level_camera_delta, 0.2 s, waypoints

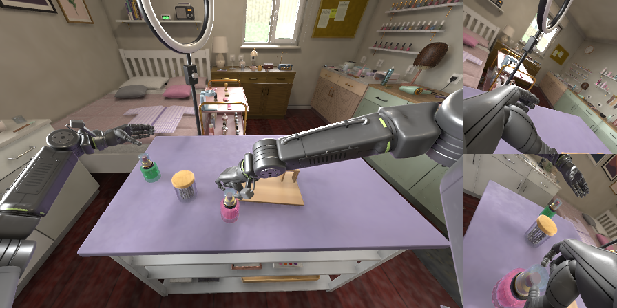R -3 397 299, 1 100 -3, -83 2 56, 20, tips 14 17 91, 14 61 91, 5 38 53, -9 36 47, -18 35 43. L -299 285 462, 97 22 -2, -3 2 -100, 81, tips 13 10 103, 17 -88 104, 3 -88 105, -11 -89 102, -23 -85 87. Base. Camera 520, 0 62 78, 100 0 0

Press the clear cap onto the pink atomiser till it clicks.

R500501501500500500486t501525488i504475486m500500500r501499500l500500500 L462495540498508500500m500499500r500500500l500498500 B500500500
